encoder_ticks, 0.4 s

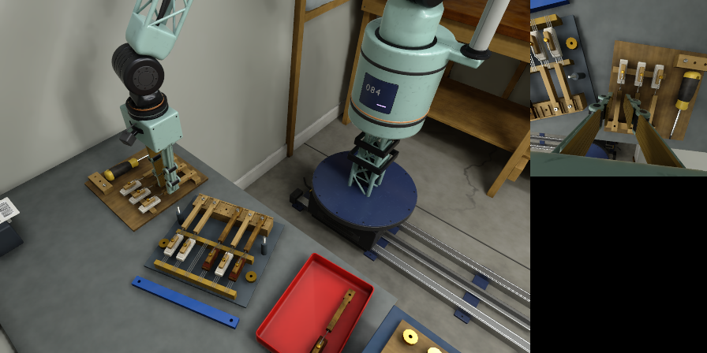R joints 15 56 90 0 34 -14, 867 -226 61, 0 0 -100, -1 -100 0, 27. Torso joints 148. Base. Camera 1207 422 785, -53 -46 -72, -66 75 1
2219,2685,3067,2044,2439,1886,27,148,0,0,2048

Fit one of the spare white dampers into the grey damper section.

2219,2694,3067,2044,2430,1886,23,148,0,0,2048
